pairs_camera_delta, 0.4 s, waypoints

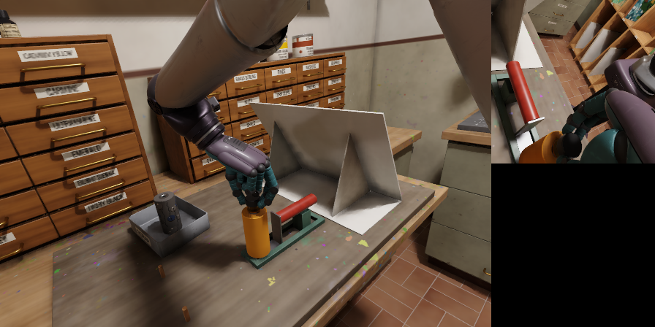R 14 68 469, 12 91 39, 96 0 -27, 23, tips 15 27 124, 24 64 126, 6 65 125, -10 43 56, -22 42 51. Base. Camera 1266, -11 -92 -38

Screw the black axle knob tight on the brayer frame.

position x=-1 y=+0 z=-1 rotation rx=+0.5 ry=+9.2 rz=+3.9 grip=+16 thumb thumb_x=+0 thumb_y=-9 thumb_z=+0 index index_x=+0 index_y=+11 index_z=+0 middle middle_x=+0 middle_y=+9 middle_z=+0 ring ring_x=+0 ring_y=-1 ring_z=+2 little little_x=+0 little_y=-1 little_z=+3 | base forward=+0 left=+0 turn_left=+0.0
